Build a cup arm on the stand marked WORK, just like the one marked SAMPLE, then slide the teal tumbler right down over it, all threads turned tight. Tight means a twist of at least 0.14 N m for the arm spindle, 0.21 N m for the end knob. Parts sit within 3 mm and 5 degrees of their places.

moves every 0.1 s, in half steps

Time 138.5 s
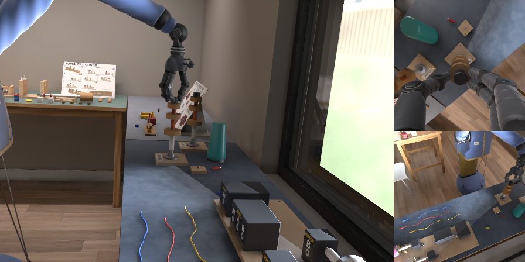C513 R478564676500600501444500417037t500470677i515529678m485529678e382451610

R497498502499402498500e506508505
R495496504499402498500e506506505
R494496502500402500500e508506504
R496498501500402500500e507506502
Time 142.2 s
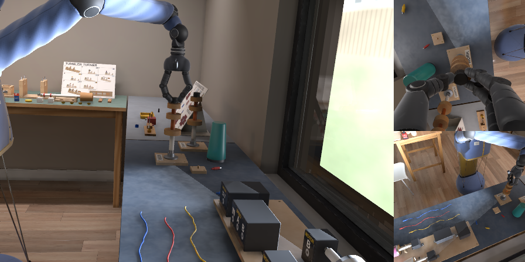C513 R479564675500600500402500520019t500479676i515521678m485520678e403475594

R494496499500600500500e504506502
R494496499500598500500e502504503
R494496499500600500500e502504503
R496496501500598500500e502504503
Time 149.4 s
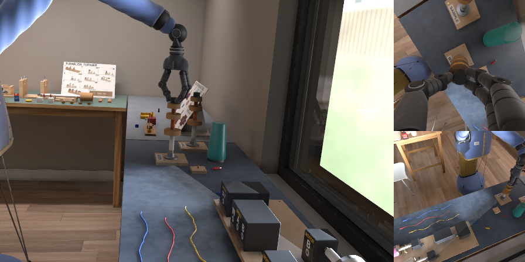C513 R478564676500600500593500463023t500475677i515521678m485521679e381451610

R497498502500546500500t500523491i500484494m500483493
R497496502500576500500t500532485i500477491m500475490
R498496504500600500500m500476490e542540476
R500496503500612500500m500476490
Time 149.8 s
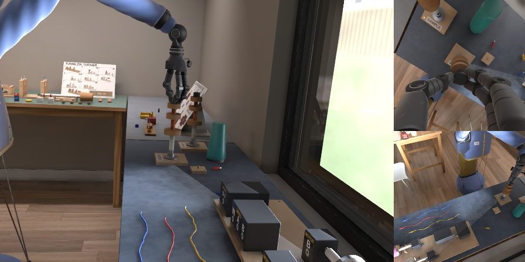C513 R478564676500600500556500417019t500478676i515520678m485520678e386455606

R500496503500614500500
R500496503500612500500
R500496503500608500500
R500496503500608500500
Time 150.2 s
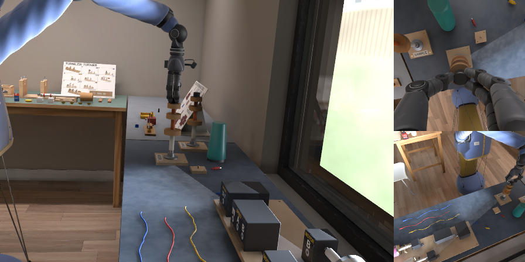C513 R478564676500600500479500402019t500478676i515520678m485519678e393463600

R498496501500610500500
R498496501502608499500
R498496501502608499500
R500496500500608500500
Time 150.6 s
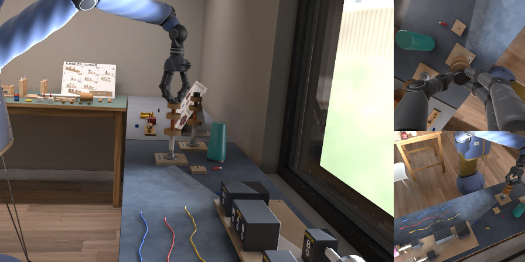C513 R478564676501600500416501446019t500478676i515520678m485519678e399470596

R498496501500604500500
R498496501500602500500
R497496500500602500500e516522498
R497496500500600500500e508512504
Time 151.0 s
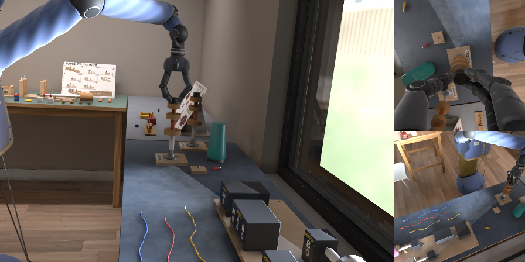C513 R479565676500600500400500508019t500478676i515520678m485519678e403475595

R496496501500598500500e504506505
R497496500502600499500e504506502
R497496500502600499500e504504502
R496496501500600500500e504504505
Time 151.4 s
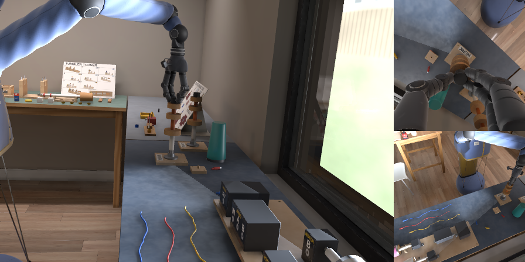C513 R478565675500600500430500572019t500478676i515520678m485519678e403475594

R496496501500598500500e502504506
R496496501500598500500e504504505
R496496501500598500500e502506503
R496496501500600500500e505506504
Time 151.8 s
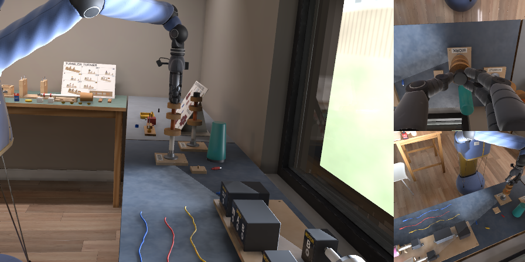C513 R478565675500600500494500600019t500478676i515520678m485519678e403475594

R494496502500600500500e504504505
R495496504500598500500e504504505
R495496504499600498500e502504506
R495496504500598500500e504506505
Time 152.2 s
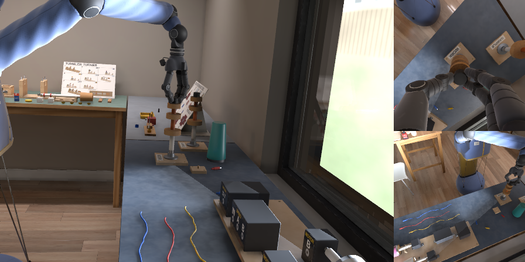C513 R478565675500600500569500573019t500478676i515520678m485519678e403475594

R495496504500600500500e504506505
R497496502500598500500e505508504
R497496502500598500500e504506505
R498496504502598499500e501502504
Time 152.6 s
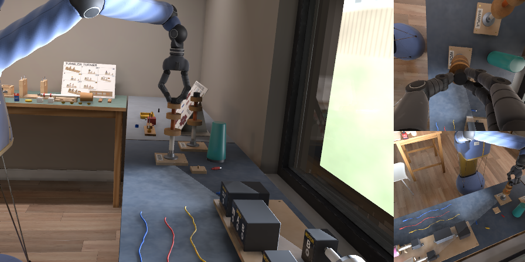C513 R477565675500600500600500510019t500478676i515520678m485519678e403476594

R498496504500584500500e491488512
R497496502500566500500e490484513
R498496504500538500500
hold
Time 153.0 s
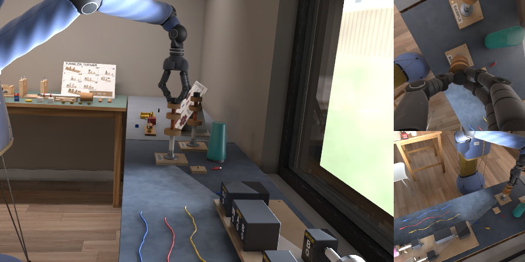C513 R477565676500600500595500470019t500478676i515520678m485519678e401473595

R498496501500502500500
hold
Rt500523490i500483493m500482493
Rt500508497i500494498m500494498
Rt500499500i500501500m500501500
R497496502500498500500t500498500i500502500m500502500e498496507
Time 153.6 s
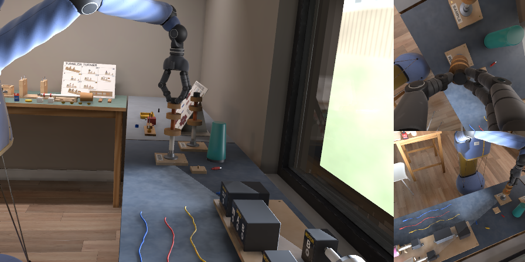C513 R478565676500600500595500470022t500477676i515521678m485520678e401473595

R497496502500494500500t500498500i500503500m500503500e493488510
R497496502500474500500t500497500i500504500m500504500e485480514
R497498502500448500500t500494500i500507500m500508500
R497498500499422498500
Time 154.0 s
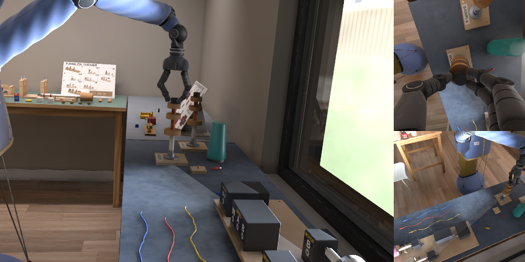C513 R477565676499600500600501496033t500471677i515527678m485527678e398468597

R499496498499402498500t500497500m500504500
R497496500500394500500i500501500
R497498502500392500500
R498496501500392500500e477476522
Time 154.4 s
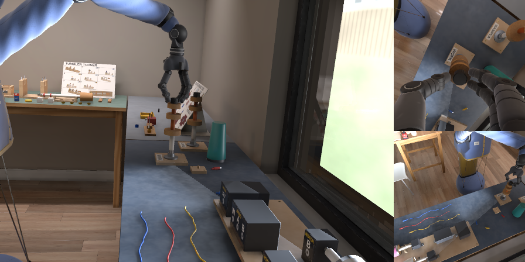C513 R478565675500600500581500558037t500469677i515529678m485529678e395464599

R497496500500390500500
R497496500499388498500e473472528
R498498501499388498500
R501496502500386500500e472472533
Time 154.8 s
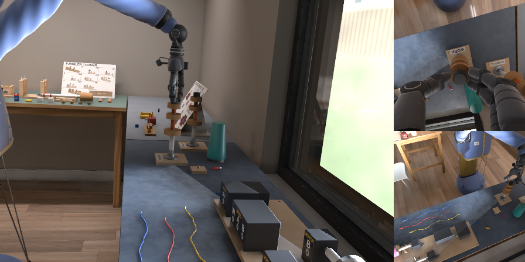C513 R478565675500600500503500600037t500469677i515529678m485529678e388457604

R501498502500386500500
R498496501499388498500
R498498501499394498500e486490521
R497496502500400500500e497498510
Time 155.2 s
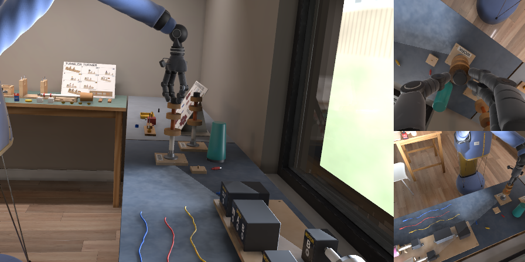C513 R478564675500600499431501572037t500469677i515529678m485529678e382452610

R498498501500402500500e507506502
R500498503500402500500e507506502
R498498504500402500500e507508502
R498496504500402500500e507506502
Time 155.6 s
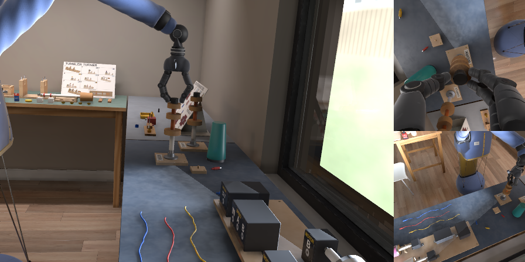C513 R478565676500600500400500509037t500469677i515529678m485529678e382452610

R498496504499404498500e507506502
R497496502499404498500e505506504
R495498504500402500500e505506504
R495498504500402500500e505506504
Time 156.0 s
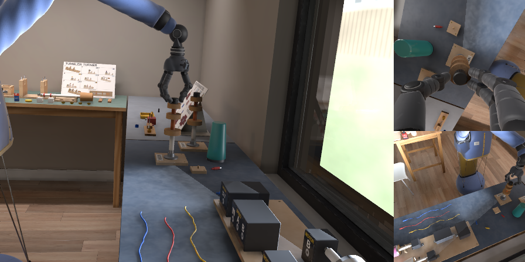C513 R478564676500600500418500443037t500469677i515529678m485529678e382452610

R497496502499402498500e507506502
R497496502499402498500e507506502
R497496502500402500500e508506504
R495498504498402501500e506506505
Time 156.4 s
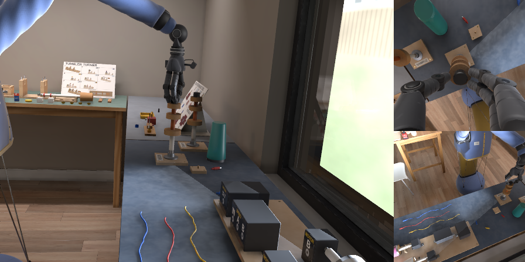C513 R478564676500600500476500403037t500469677i515529678m485529678e382451610

R496498501500402500500e505506504
R496498501500402500500e506506501
R496496501500410500500e507506502
R497496502499424498500e507506502
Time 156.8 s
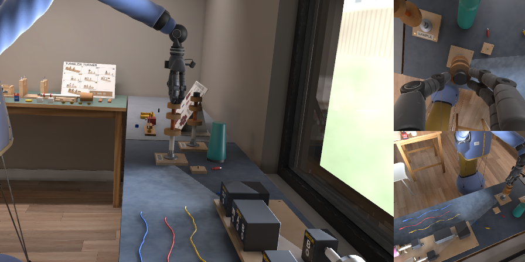C513 R478564676500600500541500409037t500469677i515529678m485529678e381451610

R497498502499448498500
R496498501500478500500
hold
R498496501500500500500
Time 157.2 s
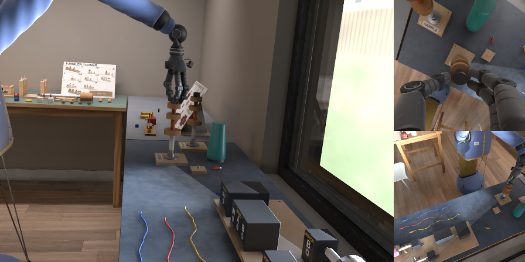C513 R478565676500600500555500417037t500469677i515529678m485529678e381451610

hold
Rt500501500m500498500
Rt500505500i500495500m500494500e512510499
hold
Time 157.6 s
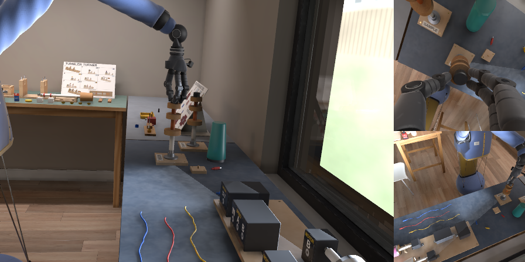C513 R478564676500600500556500417035t500471677i515528678m485527678e381451610

Rt500505500m500494500e515512496
R497498502500502500500t500505500i500495500m500494500
R497498502t500505500m500494500
Rt500500499i500495501m500499500
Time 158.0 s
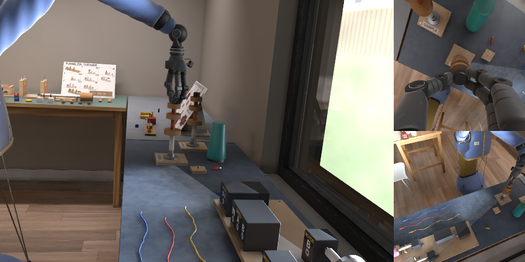C513 R478564676500600500555500416024t500476677i515523678m485522679e383452609

R497498502500516500500t500502499i500499500m500498499
R497498502500540500500t500514495i500491497m500489496
R498498501500570500500t500524490i500484493m500480492
R500498503500596500500t500524490i500483493m500480492
